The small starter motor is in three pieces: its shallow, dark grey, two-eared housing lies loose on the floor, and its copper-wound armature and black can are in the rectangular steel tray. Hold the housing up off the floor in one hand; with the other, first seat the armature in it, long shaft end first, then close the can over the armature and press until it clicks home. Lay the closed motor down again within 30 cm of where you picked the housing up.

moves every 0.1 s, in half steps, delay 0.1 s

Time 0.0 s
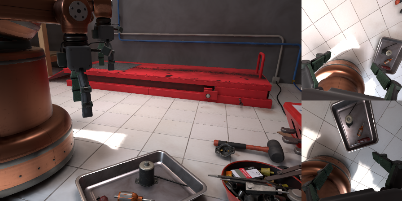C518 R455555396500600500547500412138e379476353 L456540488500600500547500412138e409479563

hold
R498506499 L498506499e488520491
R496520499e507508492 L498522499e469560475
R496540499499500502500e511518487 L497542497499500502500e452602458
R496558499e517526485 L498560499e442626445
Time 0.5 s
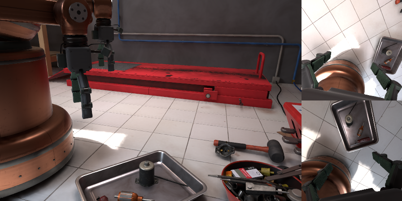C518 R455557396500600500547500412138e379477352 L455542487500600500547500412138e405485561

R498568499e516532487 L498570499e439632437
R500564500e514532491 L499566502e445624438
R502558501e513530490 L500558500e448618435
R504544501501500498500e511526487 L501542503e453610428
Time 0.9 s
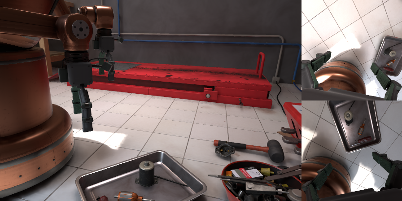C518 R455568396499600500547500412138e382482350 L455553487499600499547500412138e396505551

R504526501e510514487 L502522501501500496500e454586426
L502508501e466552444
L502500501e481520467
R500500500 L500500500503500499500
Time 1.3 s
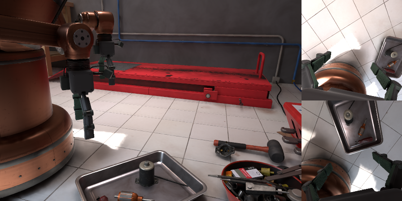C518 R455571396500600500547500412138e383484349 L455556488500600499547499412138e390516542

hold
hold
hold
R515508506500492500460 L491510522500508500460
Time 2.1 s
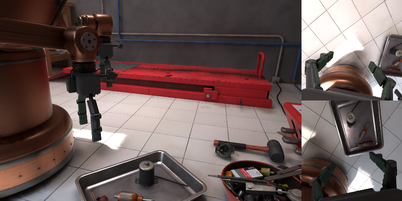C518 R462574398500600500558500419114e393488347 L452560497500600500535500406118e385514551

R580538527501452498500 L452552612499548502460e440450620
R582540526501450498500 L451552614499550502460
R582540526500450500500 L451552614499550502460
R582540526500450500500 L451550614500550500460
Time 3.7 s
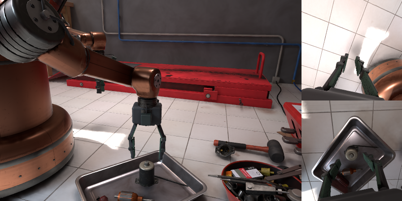C518 R504603411500600500600500494086e448500353 L436577533500600500480500402029e366494584

R500502500
hold
hold
R499516502
R501534503
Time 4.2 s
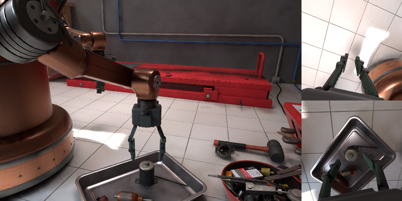C518 R504604411501600500600499494086e447500353 L436577533500600500480500402029e366494584

R500550504
R501552503500502500460
R499546502500502500460
R499536502500500500460
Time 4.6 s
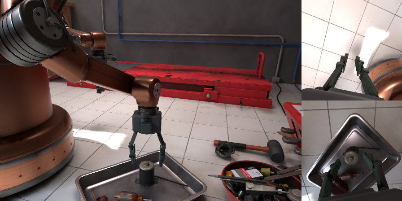C518 R504612412500600500600500493079e448503358 L436577533500600500480500402029e366494584

R500524500500500500460
R500512500500500500460
R500504500500500500460
R500500500500500500460
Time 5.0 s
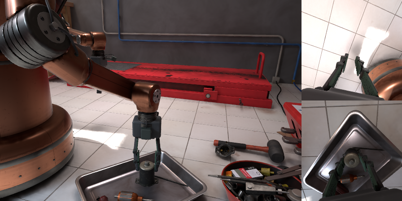C518 R504615412500600500600500494054e448504359 L436577533500600500480500402029e366494584

R500500500500500500490
R500500500500500500490
R500500500500500500490
hold
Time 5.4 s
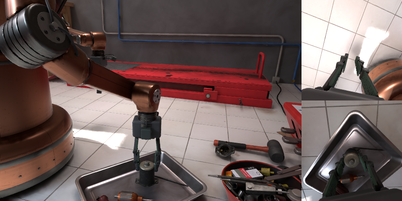C518 R504615412500600500600500494054e448504359 L436577533500600500480500402029e366494584

hold
hold
R500472500
R504444501501500498500
R518410509500498494500e496478466
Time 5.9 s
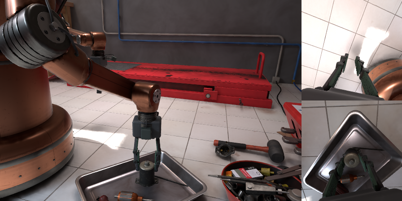C518 R503614412500600500600500494054e448503358 L436577533500600500480500402029e366494584

R535396520503496488500
R568414540504490480500
R598444556503488469500
R619472568504484463500
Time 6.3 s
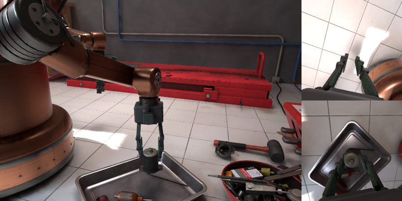C518 R510599416507600501600493496054e450500355 L436577533500600500480500402029e366494584

R627484576505484459500
R629488576505482459500
R631488577506482457500
R631490577506482457500
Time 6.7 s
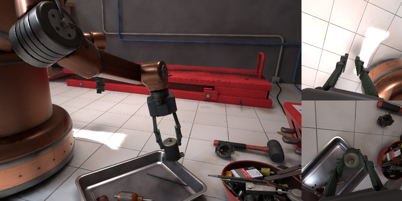C518 R530597427527596505596472505054e456504363 L436577533500600500480500402029e366494584

R631488577504482457500
R631488577504482457500
R630488579504482457500
R630488579506482457500
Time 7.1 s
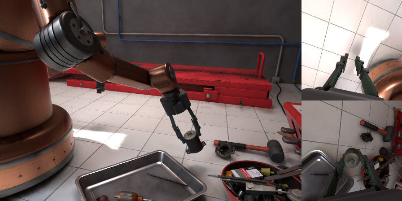C518 R550595439548587510586451512054e462507374 L436577533500600500480500402029e366494584

R631488577505482459500
R626492573506484464500
R621494569503488469500
R613500563502492479500
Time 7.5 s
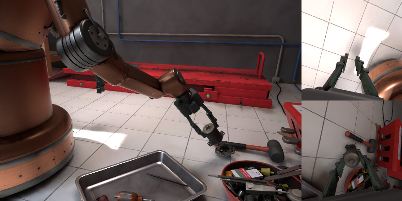C518 R571594450564575518573434518054e468510388 L436577533500600500480500402029e366494584

R607502557501494486500
R595504548
R580506538
R553504525
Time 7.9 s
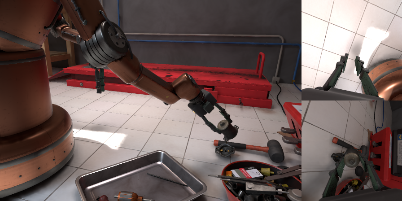C518 R588595459569570521567428520054e478508405 L436577533500600500480500402029e366494584

hold
hold
hold
hold
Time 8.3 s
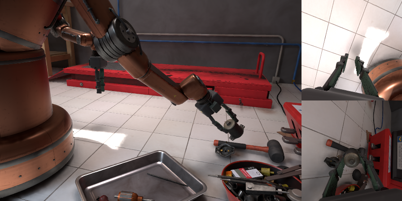C518 R593596461569570520567428520054e480506410 L436577533500600500480500402029e366494584

R500512500
R502526501
R502532501
R502528501501500498500
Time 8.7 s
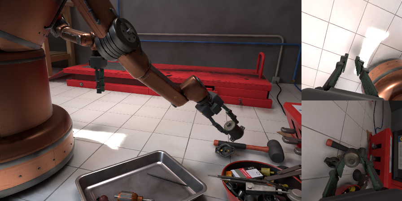C518 R593599461569569521566428520054e481506415 L436577533500600500480500402029e366494584

R505518498
R498520499
R488516493
R475512488
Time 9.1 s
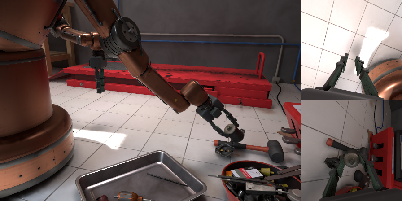C518 R593602461569569521566428520054e482505422 L436577533500600500480500402029e366494584

R468506479500500500500
R461500474e458528432
R454500469e456526427
R448502469e452526430
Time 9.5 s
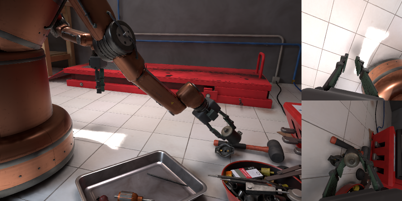C518 R588602458570568521565427520054e476509413 L437577533500600500480500402029e366494584

R444506472499506502500e451524444
R450500480502516501500e448524469
R451498487500528500500e447524499
R454500493500540500500e447524525
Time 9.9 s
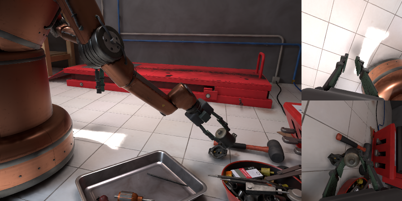C518 R580603454571569516567427515054e468512406 L436577533500600500480500402029e366494584

R450502496499546502500e452522541
R454498501502548501500
R454496503500550500500
R450502506501550503500
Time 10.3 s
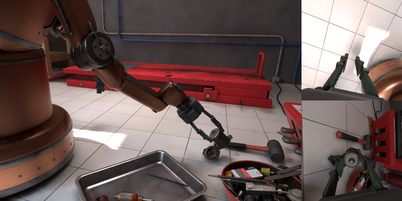C518 R573603453572569498569428498054e461515413 L436577533500600500480500402029e366494584

R454498512500550500500
R453498516502550501500
R454500519501550503500
R455500521502548501500
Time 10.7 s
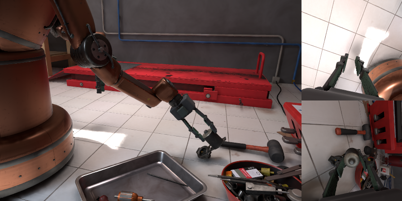C518 R565604455569569479566428479054e458515424 L436577533500600500480500402029e366494584

R457496522500542500500
R454500523502532501500
R460498521500520500500
R471496514
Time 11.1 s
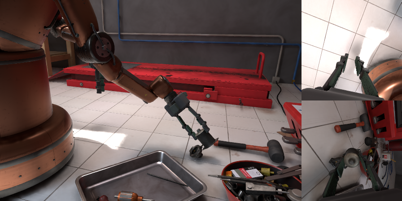C518 R559603458564569466560427467054e458513433 L436577533500600500480500402029e366494584

R482500508
hold
hold
hold
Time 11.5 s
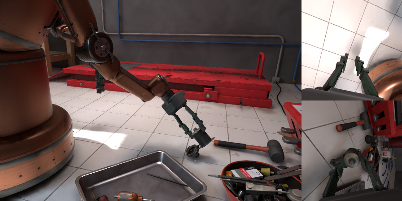C518 R557603459563569465560428466054e457513434 L436577533500600500480500402029e366494584

R502500494
R503500488
R503500482
R501500481
R486498486
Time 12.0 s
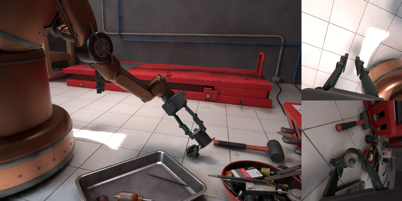C518 R557604458563570465561428466054e457514433 L436577533500600500480500402029e366494584

R471496493
R455496500
R447498505
R443502508
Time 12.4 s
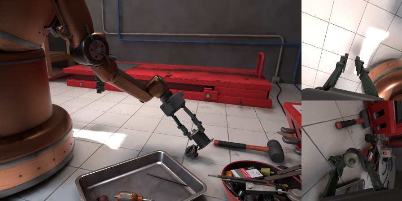C518 R553603456564569465560427466054e451516430 L436577533500600500480500402029e366494584

R447498514500502500500
R444500517
R440500522
R432500525
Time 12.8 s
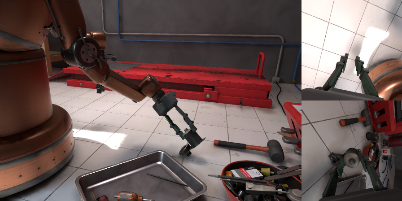C518 R544603458563569464560428466054e445517430 L436577533500600500480500402029e366494584

R426500529
R424498530
R420500533
R421500531
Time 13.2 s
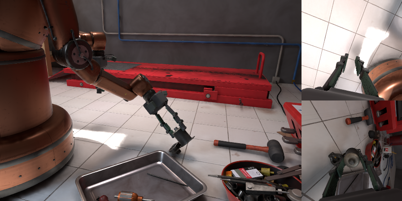C518 R533603463563569464560428466054e437518430 L436577533500600500480500402029e366494584

R422498534
R419502533501502503500
R423498532
R424500530
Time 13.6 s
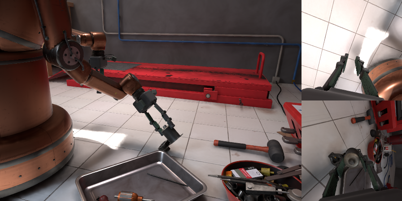C518 R521603468563569464559427466054e429518432 L436577533500600500480500402029e366494584

R434498526
R452500518
hold
R490500505
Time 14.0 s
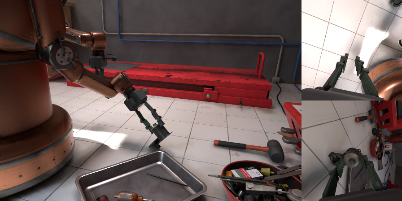C518 R511604472562569464560428465054e424518433 L436577533500600500480500402029e366494584

hold
hold
hold
R513488490
R523472481
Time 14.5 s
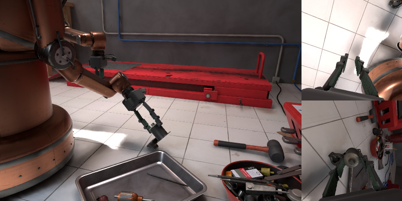C518 R510604472562569464560428465054e424517433 L436577533500600500480500402029e366494584

R527442474e491508462
R520420471501498503500e481510450 L503500497
R507426449505492515500e470512422 L519506484498498495500
R493450420509486527500e461508403 L541514467495498490500
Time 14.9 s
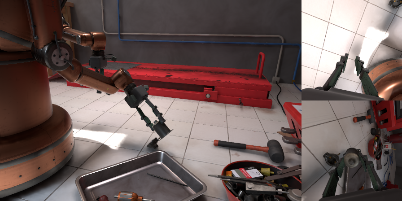C518 R514595468561571465561429465054e421519426 L437577533500600500480500402029e366495584

R484480393511480537500 L567526445493496484500
R480496381512478541500 L586532428491494479500e539544451
R479504378514478542500 L599538416490492477500e545550440
R479506378513478544500e488496392 L605538412489492474500
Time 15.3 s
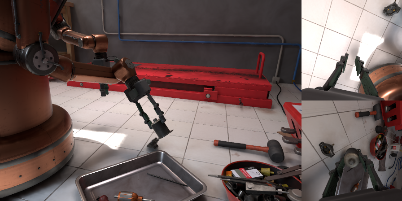C518 R511592452549584476578446468054e415519409 L447581525508600496482498402029e371501577

R477508377515478544500e507490383 L608538411487492473500
R477508377515476544500 L608538411488492471500
R477508377515476544500 L608538411488492471500
R477508377515476544500 L608540411488492471500
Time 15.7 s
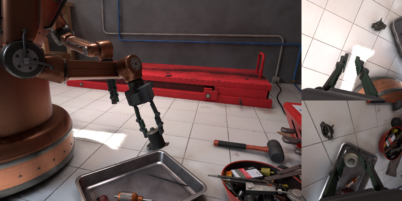C518 R508594433529595488592469475054e416518390 L464587511521597490486493401029e378508566

R479514378515478544500 L608538411488492471500
R481526385514480542500 L608538411488492471500e542534414
R486550411510484534500 L606538410488492471500e545530412
R489572440506490522500 L606538410488492471500
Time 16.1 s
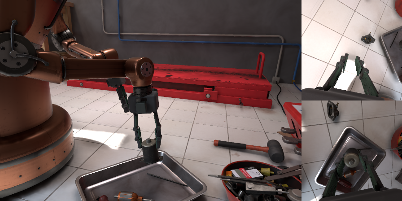C518 R504597414506600499599494485054e422514376 L481594497535592485489489401029e385514552

R495586470502494511500 L606538410488492471500
R497586486 L607538413489492474500
R500570496 L605546419490492477500
R501552498500500500530 L599556427491494479500
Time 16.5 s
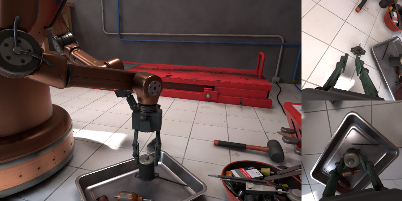C518 R503610409499600501599501489054e427515376 L497600483549585482491484402029e394517535

R500530500 L582560444493496484500
L560556463
L535538482
L516520493
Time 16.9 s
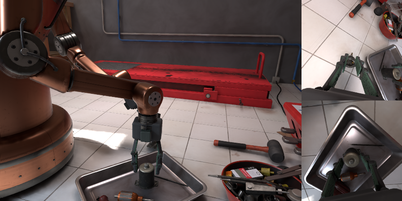C518 R503615409499600501599501488074e428515377 L510609474555581480492481402029e403515521

hold
L500502500
hold
hold
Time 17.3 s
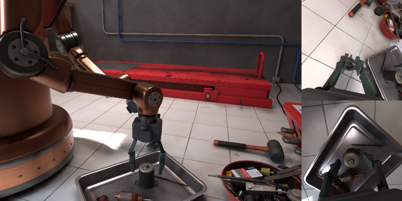C518 R503615409499600501599501488084e428515377 L511611474556581480492481402029e404515519

R500470500 L507510498
R500446500 L515520495499500502500
R500444500e491490473
Re505486465 L510510497
Re518482460
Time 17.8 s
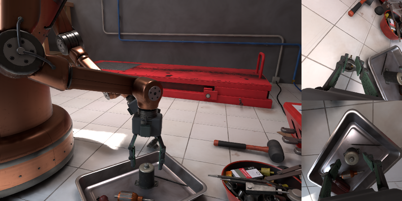C518 R503608409499600501599501488084e427514374 L513613473555581479492480402029e407514516

R497484497501506498482e512482459 L505508498
R492466493503514497500 L513518494501502503500
R485458488505524493500 L521528491
R481468484507532492500 L524532492500502504500
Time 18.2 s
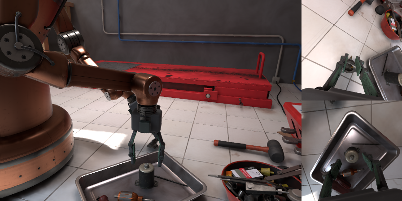C518 R503605408500600501599500485074e426511368 L514615473555581479492480402029e411512513

R477484482507538492500 L519526497499504508500
R476496480508540490500 L505516504500506515500
R475500482506542490500 L487508512501510526500
R476502480506542490500 L467504517501514537500
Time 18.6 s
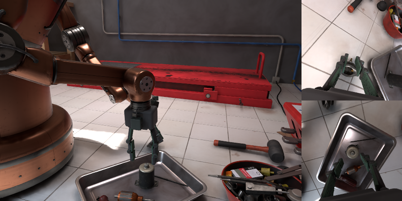C518 R499602405505600505594497465066e416511369 L517619472550584478491480402029e419508510

R475502482506542490500 L453502520500518543500e539482565
R476502480508542490500 L439502523501518546500e538480558
R475502482508542490500 L433502528502518544500
R476500480506542490500 L433500528503520542500
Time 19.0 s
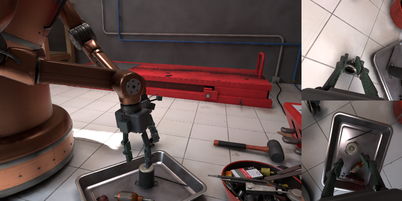C518 R495603402512599507583494445066e406510372 L510620475530592475487478403029e424505519

R475502482506542490500 L440490526503526537500
R474502479506542490500 L444482523502536533500
R476502480507540488500 L447478520500542528500
R476502480507540488500 L447478520499548523500
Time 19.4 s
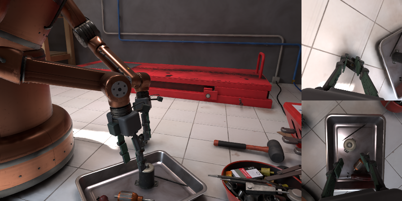C518 R492603399519598507568492427066e396509378 L501618479507596474478477405029e428503524

R475502482507540488500 L450480519496546520500
R476500480508542490500 L450484519495540517500
R476500480508542490500e452486530 L448490523495532517500
R476500480508542490500e457484516 L443496525496522520500
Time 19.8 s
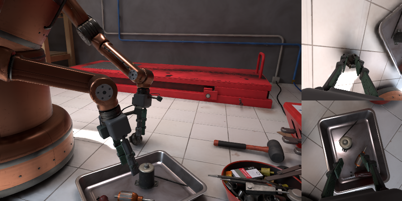C518 R488603396527596506549492413066e387507385 L493615483491596473458472413029e430501527

R474502479506542490500e459480506 L439498525496516522500
R475502482506542490500e461480506 L437498529498510523500
R481500484506534491500e471480491 L447498526496506520500
R488500491505522493500e489482461
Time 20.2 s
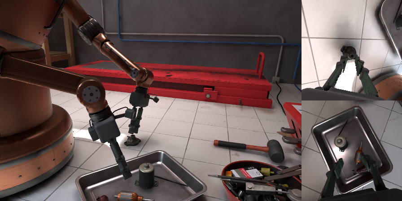C518 R484604393533594503528493404066e381504385 L484615487478594473454465418029e429501530

Re507480432 L484500507499502508500
Re520480416
R498500499e529478410
Re536476409
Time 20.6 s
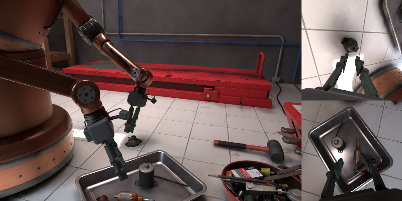C518 R483604392535594502521494402066e383501374 L481615488473592472455463419029e430501530

R495500496500504500500e528478427 L498496499501502498540
R488500491503516497500e501486470 L496488499507504494540
R482500486507528494500 L495484496511508487540
R477502482508536490500 L498488489521512480540
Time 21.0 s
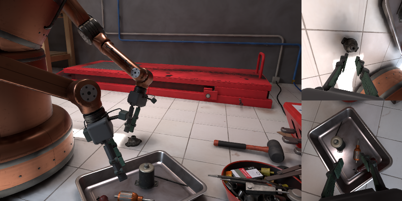C518 R482604392536593501517494402066e384499367 L480614488474593474454465419036e428502533

R478504480508540490500 L502492484526514472540e472512528
R480512479506542490500 L505496476530516467534
R488524480506538490500 L505496476529516464500
R504544484505526493500 L505496476525516469500
